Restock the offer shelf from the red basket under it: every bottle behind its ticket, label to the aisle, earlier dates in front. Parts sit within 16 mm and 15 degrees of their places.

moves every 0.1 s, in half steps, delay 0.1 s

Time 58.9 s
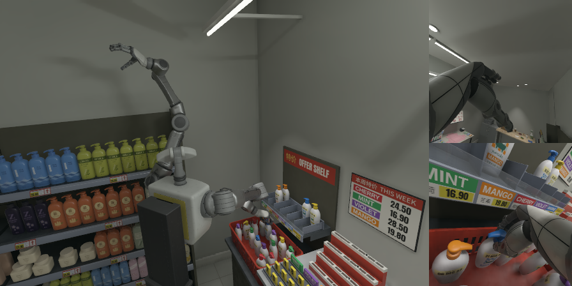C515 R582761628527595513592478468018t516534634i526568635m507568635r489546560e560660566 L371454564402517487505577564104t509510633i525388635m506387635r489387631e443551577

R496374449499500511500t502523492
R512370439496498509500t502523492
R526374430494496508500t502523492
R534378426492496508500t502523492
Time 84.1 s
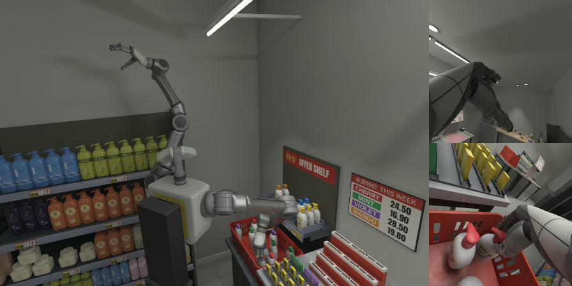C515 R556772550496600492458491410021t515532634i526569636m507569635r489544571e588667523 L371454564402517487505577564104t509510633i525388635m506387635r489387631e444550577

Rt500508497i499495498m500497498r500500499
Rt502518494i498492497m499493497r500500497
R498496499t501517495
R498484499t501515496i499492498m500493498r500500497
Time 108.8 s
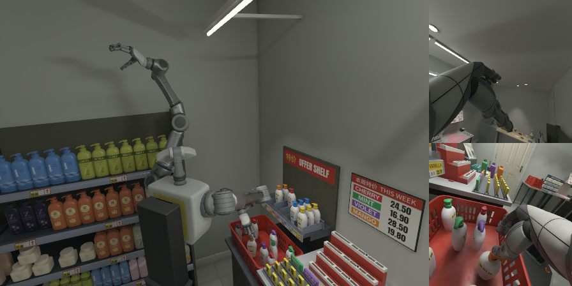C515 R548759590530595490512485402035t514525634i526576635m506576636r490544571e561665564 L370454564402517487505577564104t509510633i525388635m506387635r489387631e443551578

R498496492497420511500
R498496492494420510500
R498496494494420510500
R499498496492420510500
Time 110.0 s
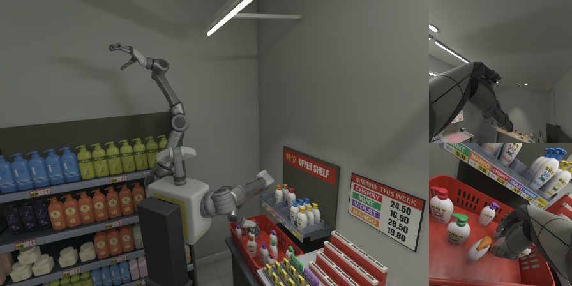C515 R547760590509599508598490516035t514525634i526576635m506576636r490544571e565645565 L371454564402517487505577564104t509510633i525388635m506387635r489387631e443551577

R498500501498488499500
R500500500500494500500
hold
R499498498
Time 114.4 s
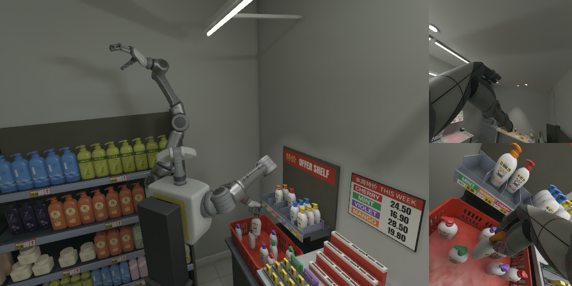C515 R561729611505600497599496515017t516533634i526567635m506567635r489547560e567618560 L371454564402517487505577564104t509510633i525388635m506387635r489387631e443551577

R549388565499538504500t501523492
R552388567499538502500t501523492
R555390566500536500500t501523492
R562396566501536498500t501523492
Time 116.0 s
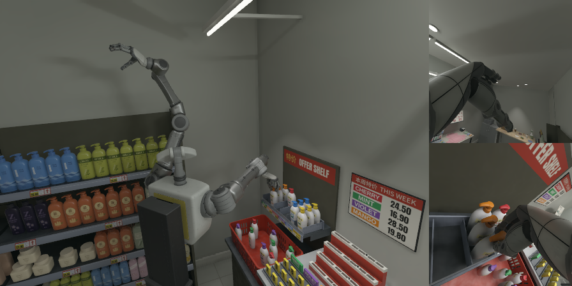C515 R598701642509600496590490458017t516533634i526567635m506567635r489547560e555627572 L371454564402517487505577564104t509510633i525388635m506387635r489387631e443551577

Rt501523492
R497496497t501523492
Rt500523492
Rt500523492
Rt500523492
R496496495t500523492
Rt500523492
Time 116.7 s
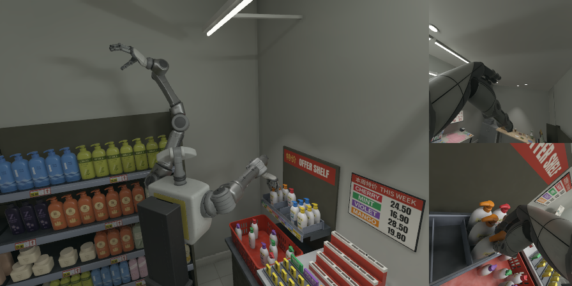C515 R598701642509600496590490458017t516533634i526567635m506567635r489547560e555627572 L371454564402517487505577564104t509510633i525388635m506387635r489387631e443551577

Rt500523492
Rt500523492
Rt500523492
Rt500523492
R497498497t500512497i499495499m500494498
R497496497t500501500i500499500m500499500
Rt500499500i500501500m500501500
hold
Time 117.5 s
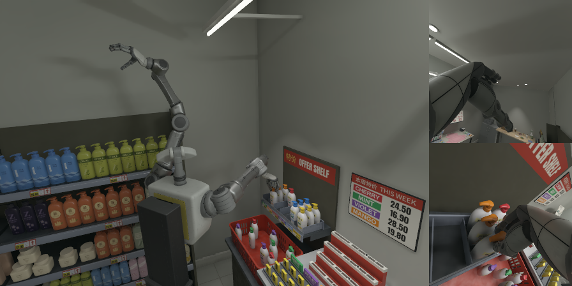C515 R598701642509600496590490458020t515531634i526568635m506568636r489547560e555627572 L371454564402518487505577564104t509510633i525388635m506387635r489387631e443551577

Rt500500499i500501500m500501500
Rt500499500i500501500m500501500
R497496497t499496500i500505500m500505500
R497494497t499494500i500509500m500509499r500498505
R499482496i499507500m501507499r500499505
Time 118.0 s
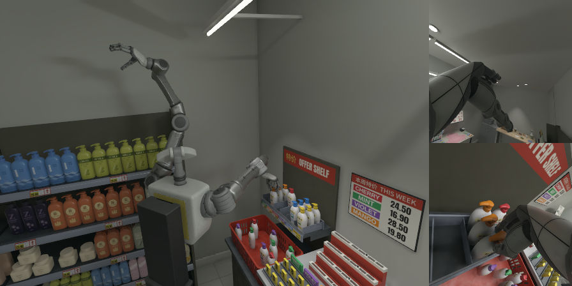C515 R598700642509600496590490458030t515528634i526574635m506573636r489546561e555627572 L371454564402517487505577564104t509510633i525388635m506387635r489387631e443551577

R499464496i500503500m501503500r500499506
R496448495i500499500r500499506
R496442493
R493456481r501498504
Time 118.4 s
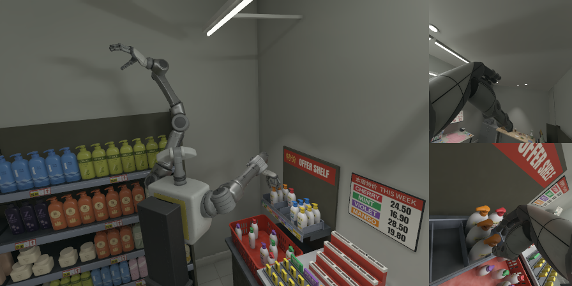C515 R598691642509600496590490458035t514525634i526576635m507576636r489544569e556621571 L371454564402517487505577564104t509510633i525388635m506387635r489387631e443551577

R489488460498498501500
R484524436497498503500
R480556414495496504500
R475576401493496504500e546492456
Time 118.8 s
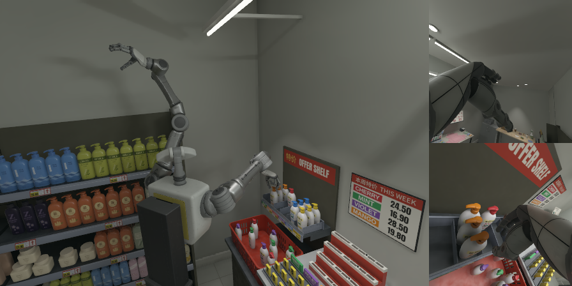C515 R595695630508600495591490460035t514525634i526576635m507576636r490543571e564614562 L371454564402517487505577564104t509510633i525388635m506387635r489387631e443551577

R473584393491496505500
R471588394491496505500
R471590394493496504500
R471592394493498504500
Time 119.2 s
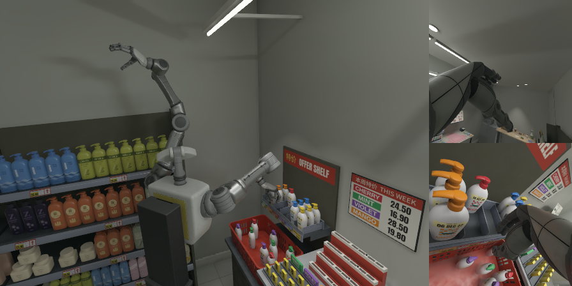C515 R589713608506599490593491464035t514525634i526576635m507576636r490543571e573615553 L371454564402517487505577564104t509510633i525388635m506387635r489387631e443551577

R473590393490498503500
R471590396490496503500
R472590398493496504500
R472592398493496504500
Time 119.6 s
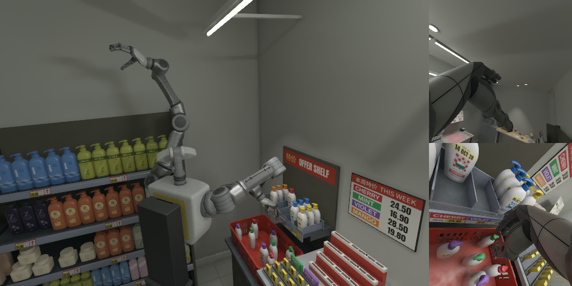C515 R583733587505599485594491467035t514525634i526576635m507576636r490543571e578622549 L371454564402517487505577564104t509510633i525388635m506387635r489387631e443551578

R472592398492496502500e510552497
R471588404492496502500
R472578414494498502500
R477564432495498504500e517562481
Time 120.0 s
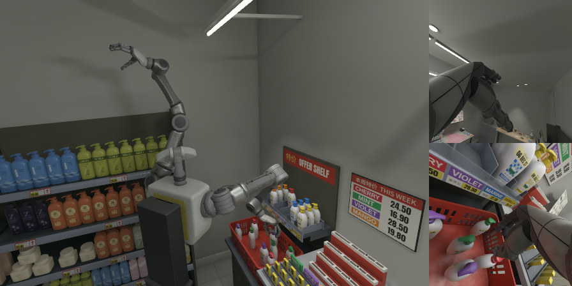C515 R577751567504598481595491470035t514525634i526576635m507576636r490543571e580633548 L371454564402517487505577564104t509510633i525388635m506387635r489387631e443551577

R482548449e516556477
R488534464e507540488
R490520480498500501500e501522498
R493510490
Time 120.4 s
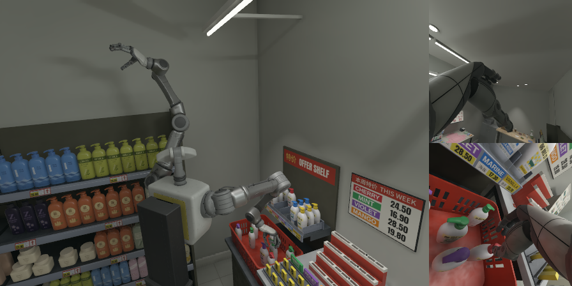C515 R575760559502598479595491471035t514525634i526576635m507576636r490543571e582642545 L371454564402517487505577564104t509510633i525388635m506387635r489387631e443551578

hold
hold
hold
hold
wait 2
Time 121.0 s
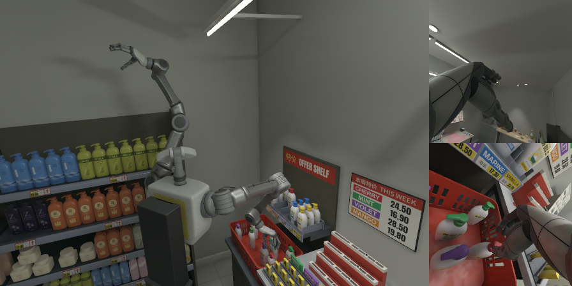C515 R574760558502598478595491471035t514525634i526576635m507576636r490543571e582642545 L371454564402517487505577564104t509510633i525388635m506387635r489387631e443551577

R499498502
hold
hold
hold
R494512487
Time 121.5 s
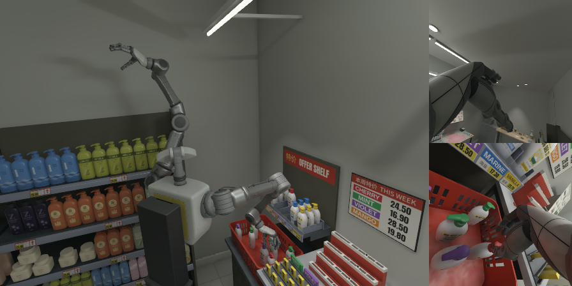C515 R574760559502598478595491471035t514525634i526576635m507576636r490543571e582642545 L371454564402517487505577564104t509510633i525388635m506387635r489387631e443551577

R492528477
R491540475498498501500
R494542479t500501500i500498500m500498500
R496536487t501505500i500495500m500494500
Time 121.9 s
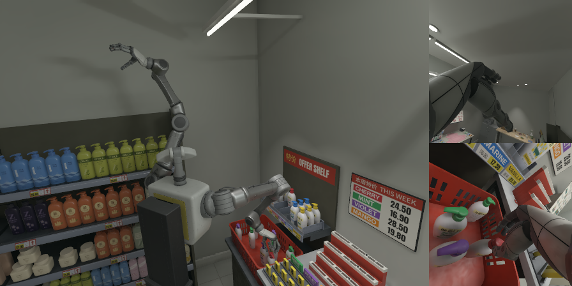C515 R573767555502597478595491471035t514525634i526576635m507576636r490543571e582649545 L371454564402517487505577564104t509510633i525388635m506387635r489387631e443551577

R497528490t501508500i500491500m500491500
R497518497t502510501i500495500m500494500
R497510497t500503501i500494500m500494500
R498504499t500502499i499498499m500497499
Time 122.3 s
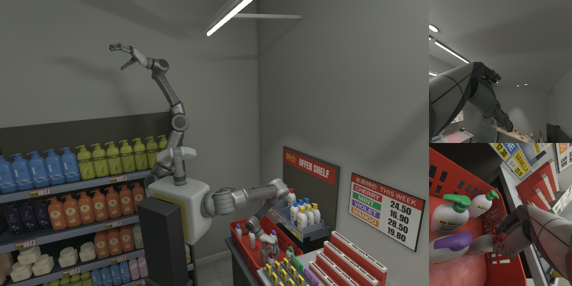C515 R573772553502597478595491471021t515532635i526569636m507569636r490543571e581653545 L371454564402517487505577564104t509510633i525388635m506387635r489387631e443551577

Rt501510496i499493498m499492497r500501498
Rt502520493i498490497m499490495r500500497
R500496500t502523492i498490497m499489495r500500497
R500486500499498498500t502523492i498488496m500488495r500500497
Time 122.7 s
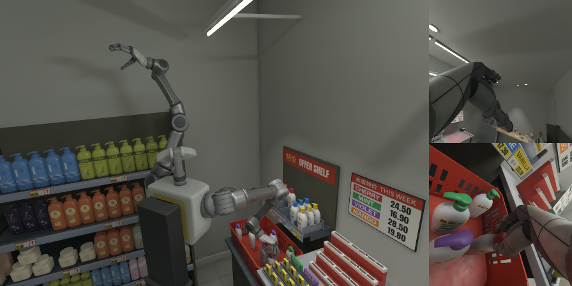C515 R573773553502597478595491471018t516533634i526567635m506567635r490543569e581653545 L371454564402517487505577564104t509510633i525388635m506387635r489387631e443551578

R499474502t501516496i499492498m500492497r500500497
R499472502499498498500t501518494i499490497m500491496r500500497
R499476502499498498500t501520493i498489497m500490496r500500497
R498486501t502523492i498488496m500488495r500501497
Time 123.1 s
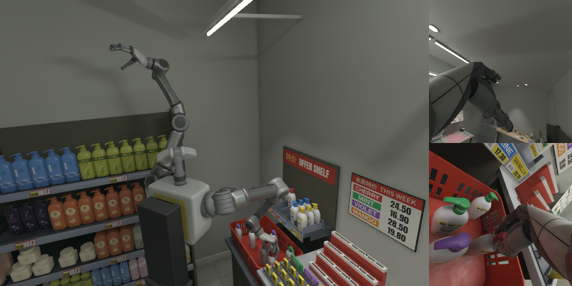C515 R574769554503597477596490473018t516533634i526567635m506567635r490543565e581649545 L371454564402517487505577564104t509510633i525388635m506387635r489387631e443551577

Rt501523492r500501497
Rt501523492
Rt501523492r499501498
R498492501t501523492
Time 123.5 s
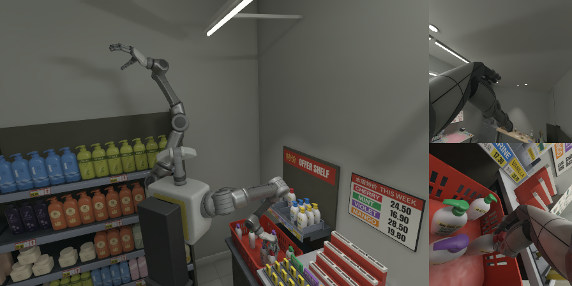C515 R574768554504597477596490473018t516533634i526566635m507567635r490544562e581649545 L371454564402517487505577564104t509510633i525388635m506387635r489387631e443551577

R499474504499494498500t501523492r499501499
R499450513499486496500t501523492r500502499
R501420525498478492500t501523492
R501398535497470488500t501523492
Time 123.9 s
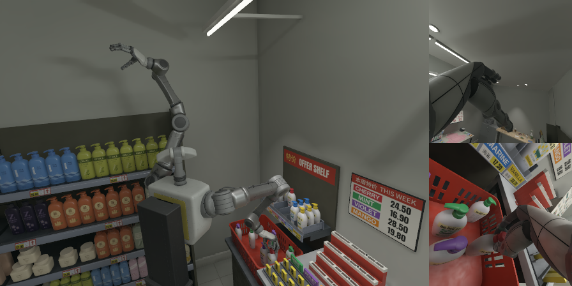C515 R574762556507597477597488480018t516533634i526566635m507567635r489546560e581642546 L371454564402517487505577564104t509510633i525388635m506387635r489387631e443551577

R496386547497462488500t501523492e497420503
R490386555499458490500t501523492e494422500
R483400565502454493500t501523492
R475422573503452495500t501523492
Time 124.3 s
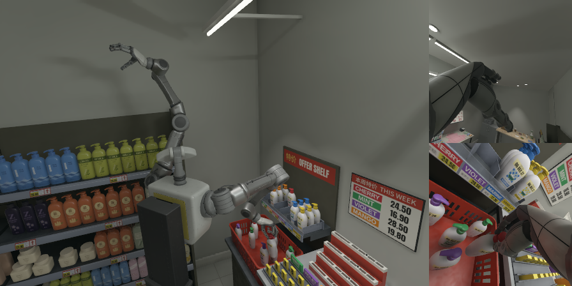C515 R574739566520596480598481507018t516533634i526566635m507567635r489547560e579624547 L371454564402517487505577564104t509510633i525388635m506387635r489387631e443551578

R469458575504450499500t501523492
R468496571503452503500t501523492
R467540569502450506500t501523492
R469572567500448506500t501523492
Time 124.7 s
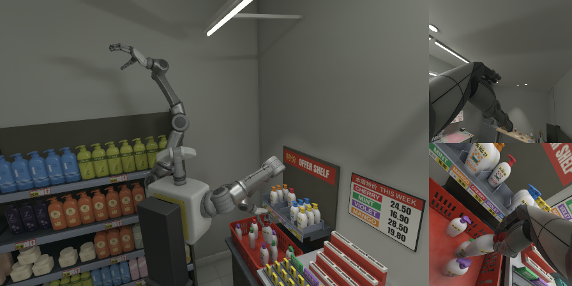C515 R569733582525596490589481541018t516533634i526566635m507567635r489547560e575620553 L371454564402517487505577564104t509510633i525388635m506387635r489387631e443551578

R472596556498448507500t501523492
R476606542496452507500t501523492
R481600528495462505500t501523492
R485588521495470504500t501523492
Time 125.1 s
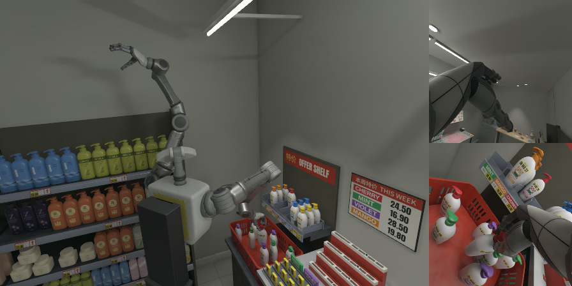C515 R564754594523597495570487570018t516533634i526566635m507567635r489547560e571634559 L371454564402517487505577564104t509510633i525388635m506387635r489387631e443551577

R489572513496478501500t501523492
R491558507496484501500t501523492
R495544504499488502500t501523492
R496532501t501523492
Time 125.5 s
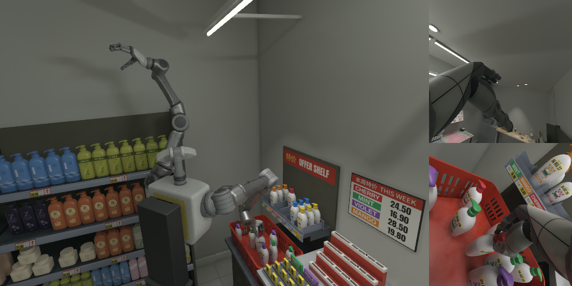C515 R562768597522597495559491580018t516533634i526566635m507567635r489547560e569645561 L371454564402518487505577564104t509510633i525388635m506387635r489387631e443551577

R498518501500496500500t501523492
R498510499t501523492
R498502499t501523492
Rt501523492m499489495
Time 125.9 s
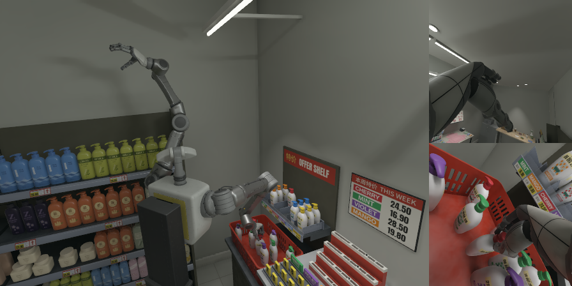C515 R562773597522597495557491582017t516533634i526566635m507567635r489547560e569647561 L371454564402517487505577564104t509510633i525388635m506387635r489387631e443551577

R498498499t501523492
Rt501523492
Rt500523492
Rt500523492
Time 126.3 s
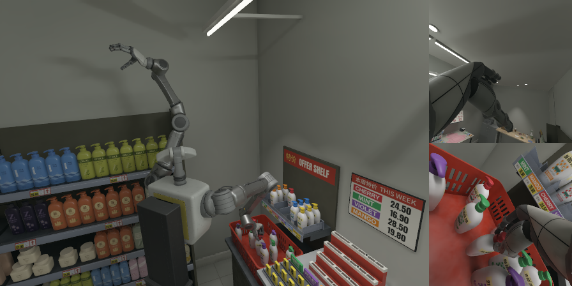C515 R561772597522597495557491582017t516533634i526566635m506567635r489547560e569647561 L371454564402517487505577564104t509510633i525388635m506387635r489387631e443551578

Rt500512497i499494498m500494498
Rt500501500i500499500m500499500
Rt500499500i500501500m500501500
hold
Rt500500499i500501500m500501500
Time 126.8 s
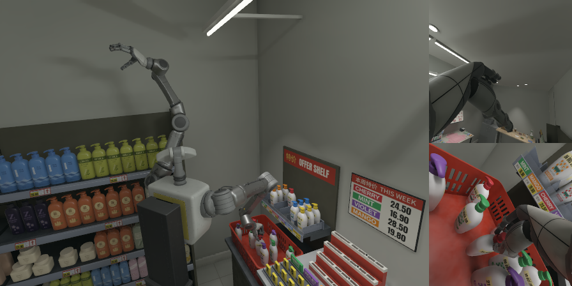C515 R561772597522597495557491582021t515531634i526568636m506568636r489547560e569647561 L371454564402517487505577564104t509510633i525388635m506387635r489387631e443551578

Rt500499500i500501500m500501500
R499496498t499496500i500506500m500505500
Rt499493500i499508500m500509499r500498505
R498484501t499495500m500509499r500499505e497484505
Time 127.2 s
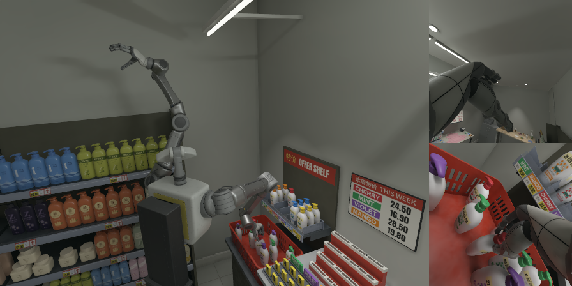C515 R561772597522597495557491582030t515527634i526573636m506574636r489546561e569647561 L371454564402517487505577564104t509510633i525388635m506387635r489387631e443551578

R495466505500502500500t500498500m501505500r500499506
R493452506502510501500m501500500r500499506
R495452504502524501500
R496458501503542503500m500498500r500498504
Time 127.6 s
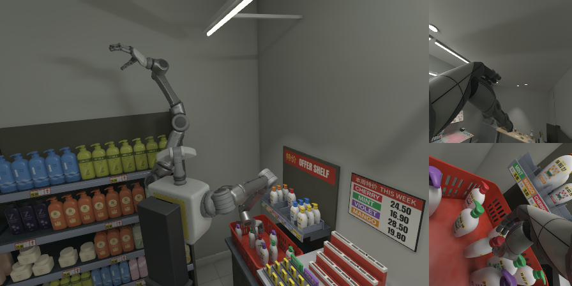C515 R561764598521598495563490577036t514525634i525576636m507577635r489545569e569641561 L371454564402517487505577564104t509510633i525388635m506387635r489387631e444551578

R497470497504564505500
R500480492505578505500
R500488492507584502500
R502492491507588502500
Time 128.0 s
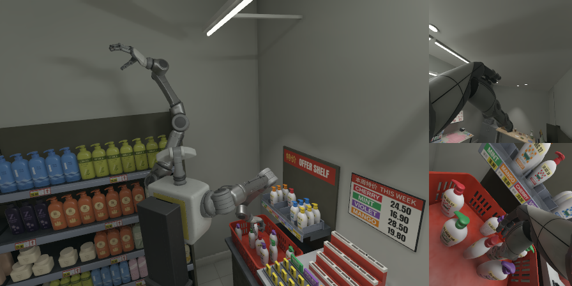C515 R560760597514599490593490534035t514525634i525576636m507576635r489543571e569643562 L371454564402517487505577564104t509510633i525388635m506387635r489387631e444551578

R502496491507588502500
R501498489508588500500
R502498491508586498500
R502500493508582498500
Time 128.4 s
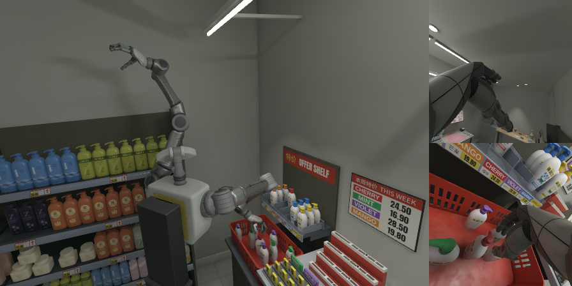C515 R561759595507599489595490471035t514525634i525576636m507576635r489543571e568651561 L371454564402518487505577564104t509510633i525388635m506387635r489387631e443551578

R502502493508574498500
R501504496505562496500
R501504498503548497500
R501504498501532498500
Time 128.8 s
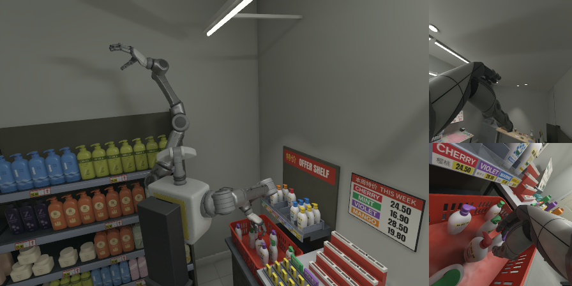C515 R561760595504599491572491431035t514525634i525576636m507576635r489543571e568657560 L371454564402518487505577564104t509510633i525388635m506387635r489387631e443551578

R500500500502518499500
R498500501502508499500
hold
hold
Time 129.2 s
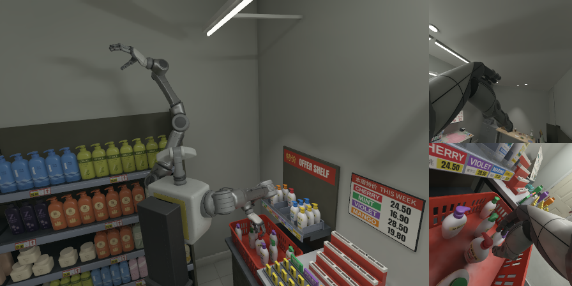C515 R561761595504600491565491425035t514525634i525576636m507576635r489543571e568659559 L371454564402518487505577564104t509510633i525388635m506387635r489387631e443551578

R499498498500500500500
hold
R501504502502504499500
R505514509503510497500
R506526513503514497500
R505536511501516498500
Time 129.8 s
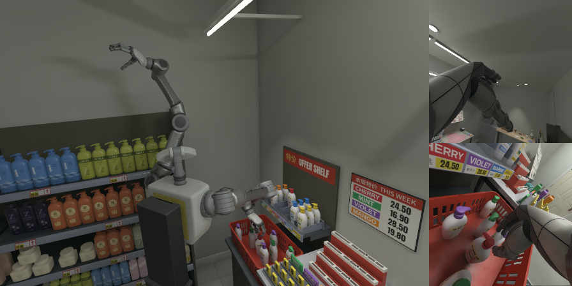C515 R562763596505600492562491422035t514525634i525576636m507576635r489543571e566662560 L371454564402517487505577564104t509510633i525388635m506387635r489387631e443551578

R502538506501512498500t500503500i500496500m500497500
R501534502501506498500t501506500i500492500m500493500
R500526500502502499500t501509500i500489500m500490500
R499518498t501509500i500494499m500495500
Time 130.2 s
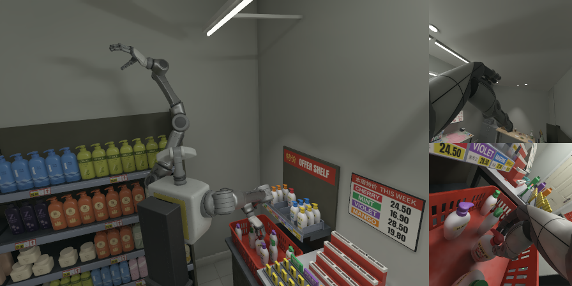C515 R563771598505600492556491417026t515529634i525571636m507572635r489543571e562669561 L371454564402517487505577564104t509510633i525388635m506387635r489387631e443551578

R499508498t500503500i500495499m500495500
Rt500503499m500497499
Rt501512496i499492498m499493497r500501497
Rt502522492i498489496m499490495r500500497
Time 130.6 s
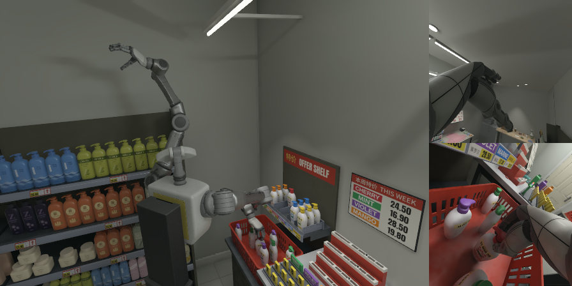C515 R563772598505600493555491417020t515531634i526567635m507568636r489543571e562669561 L371454564402518487505577564104t509510633i525388635m506387635r489387631e444551578

R498494499t502523492i498489496m499490495r500500497
R498480499t502523492i498488496m500489495r500500497
R499470498t502523492r500500497
R499472498500498500500t502523492r500500497
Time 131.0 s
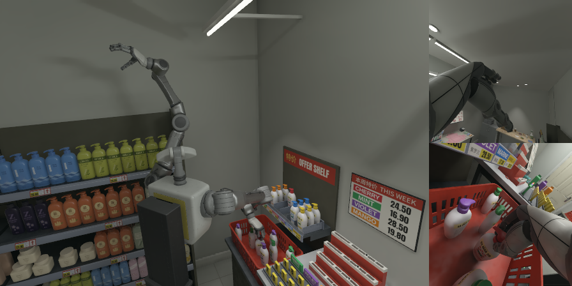C515 R563771598505600493556491417018t516533634i526566635m507567635r489544567e563667561 L371454564402517487505577564104t509510633i525388635m506387635r489387631e443551578

R500480500t502523492r500501497
Rt502523492r500501497
R499492498t502523492r500501497
Rt502523492m499489496
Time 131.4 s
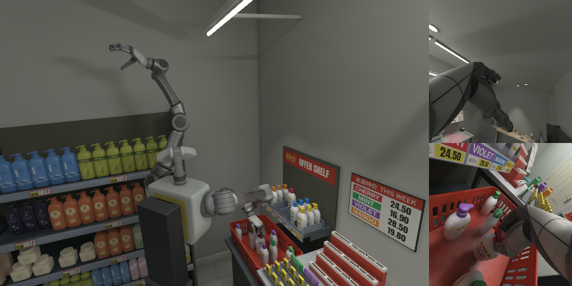C515 R563768598505600493556491418018t516533634i526566635m507567635r489545563e564666561 L371454564402518487505577564104t509510633i525388635m506387635r489387631e443551578

Rt502523492r500501498
R500484500502496499500t502523492
R505464503502490499500t502523492r500502499
R515434508502480499500t502523492
